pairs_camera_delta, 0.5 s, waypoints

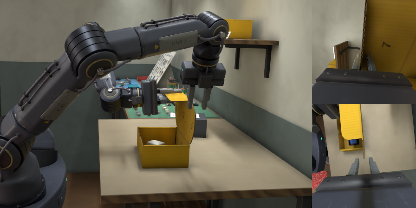R 114 0 1047, -9 84 53, 99 3 13, 30. L 74 -29 1252, 99 -6 10, 4 98 20, 17. Base. Camera 404, 3 -98 -19

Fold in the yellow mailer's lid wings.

R: position x=+0 y=+0 z=+0 | L: position x=+3 y=-12 z=-1 rotation rx=-0.5 ry=-1.3 rz=+3.4 grip=+27 | base forward=+0 left=+0 turn_left=+0.0
